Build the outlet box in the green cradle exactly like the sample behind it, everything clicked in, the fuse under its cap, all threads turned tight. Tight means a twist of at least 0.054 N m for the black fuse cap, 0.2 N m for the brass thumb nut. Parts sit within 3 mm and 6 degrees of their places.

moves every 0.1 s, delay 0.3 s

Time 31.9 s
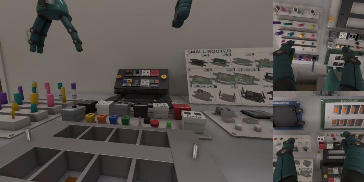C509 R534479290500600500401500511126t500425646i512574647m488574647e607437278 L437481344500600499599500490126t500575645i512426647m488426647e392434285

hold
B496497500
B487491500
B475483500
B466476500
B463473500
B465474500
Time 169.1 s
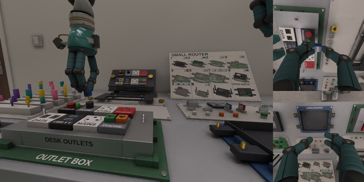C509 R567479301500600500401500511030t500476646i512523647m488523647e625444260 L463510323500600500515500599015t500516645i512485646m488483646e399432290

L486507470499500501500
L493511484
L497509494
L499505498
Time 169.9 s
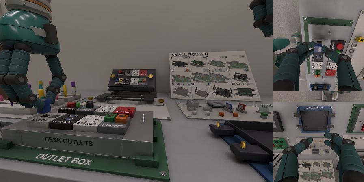C509 R567479301500600500401500511030t500476646i512523647m488523647e626444260 L454514304499600499515501599015t500516645i512485646m488483646e387435280

hold
L500500500
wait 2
L499503502499500500500
L498505504497500501500
L499507503e505498505
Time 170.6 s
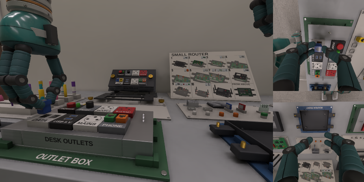C509 R567479301500600500401500511030t500476646i512523647m488523647e625444260 L454514304499600499515501599015t500516645i512485646m488483646e387435280

L500508501
L500507500
L500507499t500493498i500506498m500506499
Lt500498499i500502499m500502499
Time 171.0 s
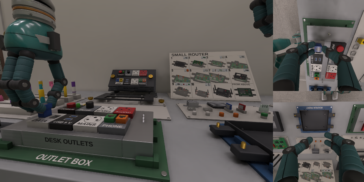C509 R567480301500600500401500511030t500476646i512523647m488523647e625444260 L454517305499600496515504599015t500516645i512484646m488483646e388436281

L500501500t500501500i500499500m500499500
Lt500502500i500498500m500498500
Lt500503500i500497500m500497500
hold
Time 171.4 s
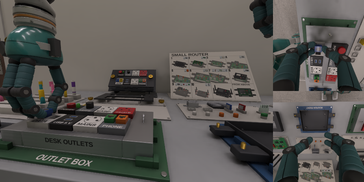C509 R567480301500600500401500511030t500476646i512523647m488523647e626444260 L454519305498600496515504599017t500517646i512484647m488483646e388436282

Li500498500m500499500
Lt500501500
L500499500t500501500
L500493500
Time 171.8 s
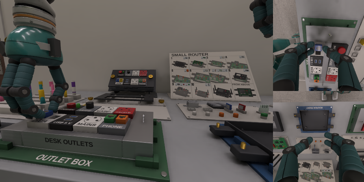C509 R567480301500600500401500511030t500476646i512523647m488523647e626444260 L454519305498600496515504599023t500520646i512481647m488480646e388436282

L500487498
L499490491501500499500
L498497484502500498500
L498504487502500499500
L499509494
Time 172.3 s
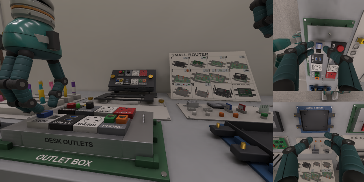C509 R567480301500600500401500511030t500476646i512523647m488523647e625444260 L454515304499600497515504599023t500521646i512480647m488480646e388435281

L500512498500500500500
L499512499
L499512498t500502501
Lt500503502
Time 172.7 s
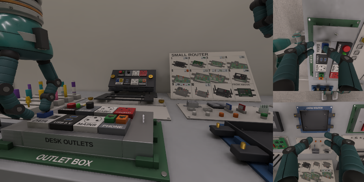C509 R567480301500600500401500511030t500476646i512523647m488523647e625444260 L453517300500600500515500599022t500519644i512480647m488480646e385437278

L499510497t500504503
Lt500505503
L499509497
L499504497t500506504
L499497498t500509504i500497500m500497500
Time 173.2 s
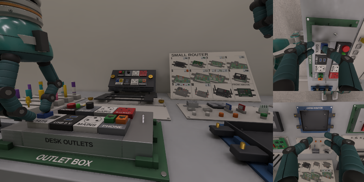C509 R567480301500600500401500511030t500476646i512523647m488523647e625444260 L453517300501600502514498599021t500518643i512480647m488480646e384437278

L499490503t500509503
L501484511t500505501e503492499
L503488527t500499499e510492506
L504496542t500496498e515496515
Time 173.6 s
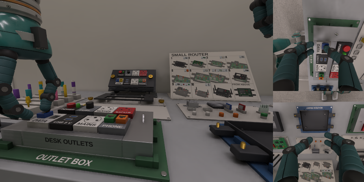C509 R567480301500600500401500511030t500476646i512523647m488523647e626444260 L453515300500600499515501599030t500526647i512479647m488479646e384437278

L504500549e518498519
L504500551
L504500550
L504502549
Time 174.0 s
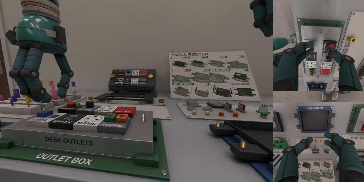C509 R567479301500600500401500511030t500476646i512523647m488523647e625444260 L454512316500600498515502599030t500524646i512478647m488478646e390434283

L504510544501500501500
L503518536e520508519
L501522522e513508513
L500521509e504507506
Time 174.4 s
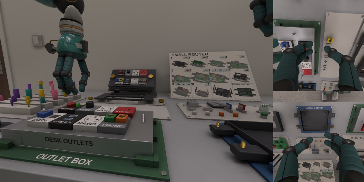C509 R567479301500600500401500511030t500476646i512523647m488523647e625444260 L456514337500600498515502599029t500524645i512478647m488478646e400436293

L500513502
hold
hold
L500500500
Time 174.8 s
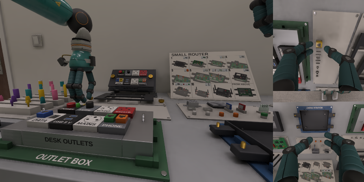C509 R567479301500600500401500511030t500476646i512523647m488523647e626444260 L456522343499600499515501599029t500524645i512478647m488478646e404439297

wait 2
L500507500500500499500
L499513501
L499512501
L500508501
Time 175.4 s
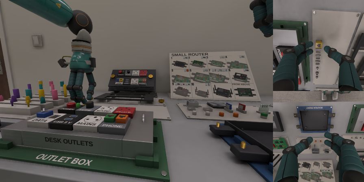C509 R567479301500600500401500511030t500476646i512523647m488523647e625444260 L456523344500600499515501599029t500524645i512478647m488478646e404440297

L501504500
L500501500
hold
Lt500496500i500504500m500504500
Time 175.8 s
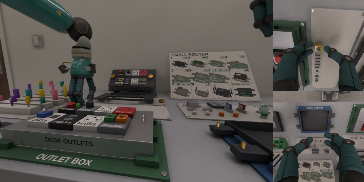C509 R567479301500600500401500511030t500476646i512523647m488523647e626444260 L456527344500600499515501599029t500524645i512478647m488478646e404442298

Lt500495500i500505500m500505500
Lt500495500i500505500
Lt500495500i500505500m500505500
Lt500495500i500505500m500505500
Lt500498500i500501500m500502500
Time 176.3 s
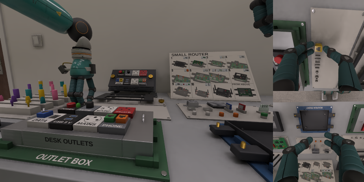C509 R567479301500600500401500511030t500476646i512523647m488523647e625444260 L456527344500600499515501599021t500519645i512482647m488482646e404442298

Lt500497499i500503499m500502499
Lt500493497i500505498m500505498
L500498500t500490496i500507497m500507497
L500489500t500491496
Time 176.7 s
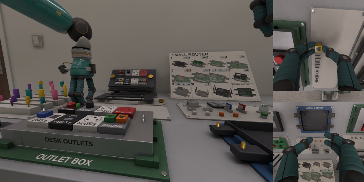C509 R567479301500600500401500511030t500476646i512523647m488523647e626444260 L456527344500600499515501599017t500518646i512483647m488483647e404442298

L501477498t500490496i500508497m500508497
L501467489m500507498
L501464478
L502473465e487484482
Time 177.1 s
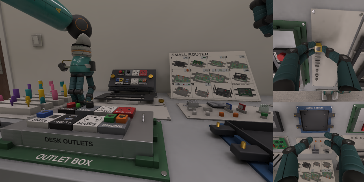C509 R567479301500600500401500511030t500476646i512523647m488523647e626444260 L456524344500600499515501599015t500516645i512484646m488484646e403441297

L503486455e485487481
L504495451t500492497i500507498e485492483
L504499450t500491497
L504500451i500508498
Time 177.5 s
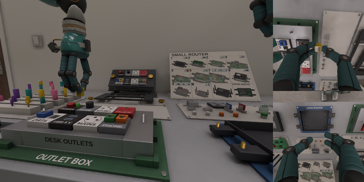C509 R567479301500600500401500511030t500476646i512523647m488523647e625444260 L457510329500600500515500599015t500516645i512484646m488484646e397434289

L503501454
L502507468
L501512483
L501510493t500492497i500507497
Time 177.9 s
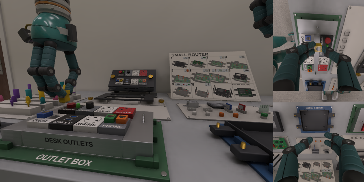C509 R567480301500600500401500511030t500476646i512523647m488523647e626444260 L459510308500600500515500599015t500516645i512485647m488484646e391433283

L501505498t500494498i500505498m500505498
hold
hold
hold
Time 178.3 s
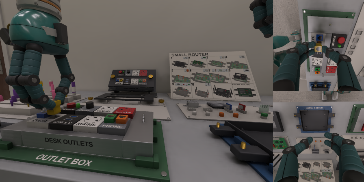C509 R567480301500600500401500511030t500476646i512523647m488523647e626444260 L460514303500600499515501599015t500516645i512485647m488484646e391433283

hold
hold
L499503502499502501500
L498505503498503502500e505497503
L498507502
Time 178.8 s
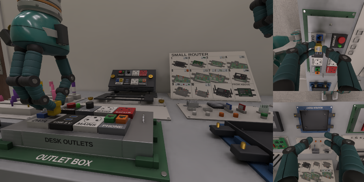C509 R567480301500600500401500511030t500476646i512523647m488523647e626444260 L460514303500600499515501599015t500516645i512484647m488484646e391434283

L500508501t500495498i500504499m500504499
L500506500t500498500i500501500m500501500
Lt500501500i500499500m500499500
Lt500502500i500498500m500498500
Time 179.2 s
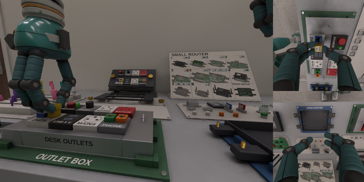C509 R567479301500600500401500511030t500476646i512523647m488523647e625444260 L459517304498600497517503598015t500517645i512484647m488484646e393433285

Lt500503500i500497500m500497500
hold
Lt500502500i500498500m500499500
hold
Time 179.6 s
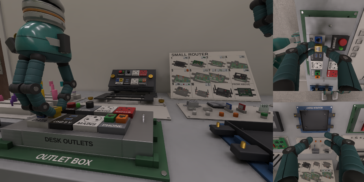C509 R567479301500600500401500511030t500476646i512523647m488523647e625444260 L459517304498600497517503598020t500519646i512482647m488482646e393433285

L500499500
L500493499m500499500
L499488496
L498491489501499499500
L498499484501497499500
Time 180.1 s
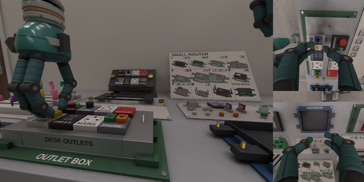C509 R567479301500600500401500511030t500476646i512523647m488523647e625444260 L459516304498600497517503598023t500521646i512480647m488481647e392433284

L498507489
L499512496
L500513499
L500512499500500500500t500501500
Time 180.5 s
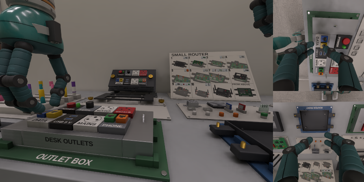C509 R567479301500600500401500511030t500476646i512523647m488523647e626444260 L458514299499600499515501599024t500521646i512480647m488480647e390433282

L500512498
L500511498t500503502
Lt500504503
Lt500505504
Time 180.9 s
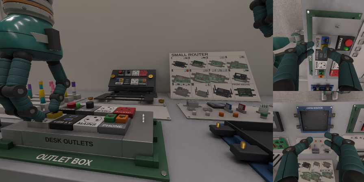C509 R567479301500600500401500511030t500476646i512523647m488523647e625444260 L458517299500600501514499599021t500518644i512480647m488480647e390434283

L500509497t500506504
L500504497t500507504
L500497498t500507504
L500488500t500507503
L502480506t500506501i500496500m500497500
L507482522t500510499i500488500m500488500
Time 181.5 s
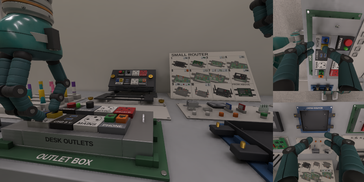C509 R567479301500600500401500511030t500476646i512523647m488523647e626444260 L458517299499600500514500599023t500520645i512480647m488480647e390434282

L513490538t500516498i500480500m500480500
L516496546t500522498i500475499m500475500
L516499548t500525499i500473500m500473500e527498522
L516500547t500519499i500479499m500480499e528499521
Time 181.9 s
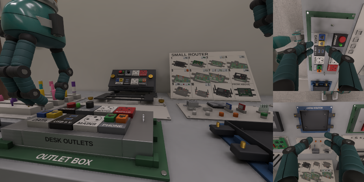C509 R567479301500600500401500511030t500476646i512523647m488523647e626444260 L460510305500600499515501599040t500530647i512474647m488474647e393432285

L516500548m500488499e529502521
L516500548
L516500548i500498500
L516500547
